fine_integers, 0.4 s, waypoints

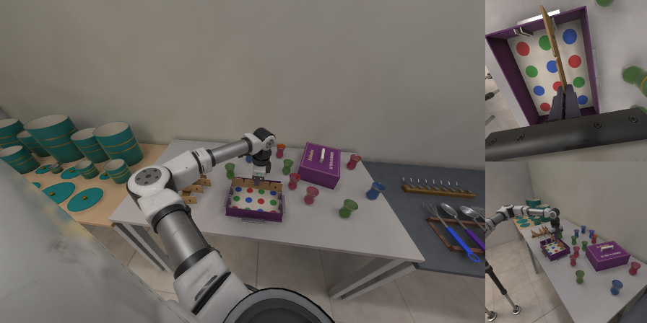R 690 218 99, -2 4 -100, 93 37 0, 2. Base. Camera 244 41 630, 66 37 -65, 49 -87 0
68993,21816,9863,-17470,-25646,-315,210,0,0,0

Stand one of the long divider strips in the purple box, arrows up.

68928,21932,9183,-17672,-25932,-47,45,-63,-8,1
